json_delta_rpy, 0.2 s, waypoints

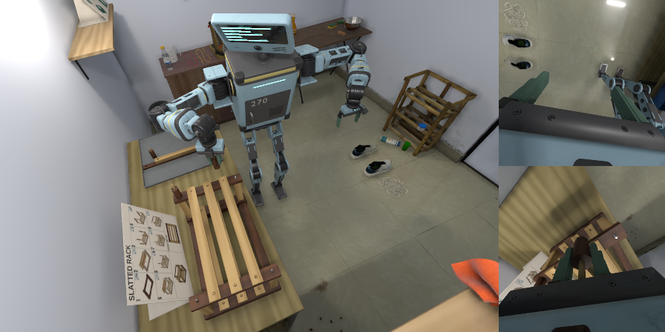R 429 -372 316, -1 0 -100, 36 93 0, 29. L 261 435 135, 0 0 -100, 0 -100 0, 110. Base. Camera 1133 -357 1084, -63 12 -77, 30 95 -9

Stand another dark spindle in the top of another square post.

{"right": {"position": {"x": 29.3, "y": 42.0, "z": 4.1}, "rotation": {"roll": -0.1, "pitch": -0.5, "yaw": 13.8}, "grip": 0.00}, "left": {"position": {"x": 0.0, "y": 0.0, "z": 0.7}, "rotation": {"roll": -0.1, "pitch": -0.1, "yaw": 0.0}}, "base": {"forward": 0.1, "left": 0.1, "turn_left": 0.0}}
